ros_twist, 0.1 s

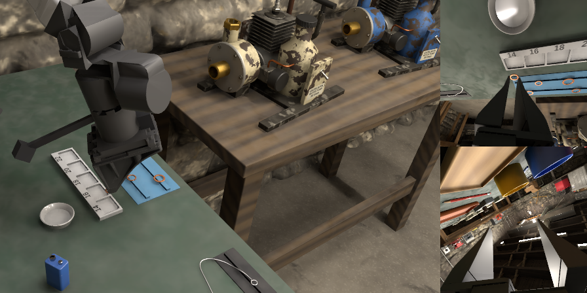R 351 -302 933, 93 25 -29, -16 94 28, 75. L 339 161 868, 31 6 -95, -23 97 -2, 13. Camera 436 -435 1399, 8 80 -59, 99 0 14

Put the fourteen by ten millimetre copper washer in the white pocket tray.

right_twist: {linear: {x: 0.000, y: 0.000, z: 0.000}, angular: {x: 0.00, y: 0.00, z: 0.00}}
right_gripper: {position: 0.075}
left_twist: {linear: {x: -0.007, y: -0.009, z: -0.039}, angular: {x: 0.00, y: 0.00, z: 0.00}}
left_gripper: {position: 0.012}
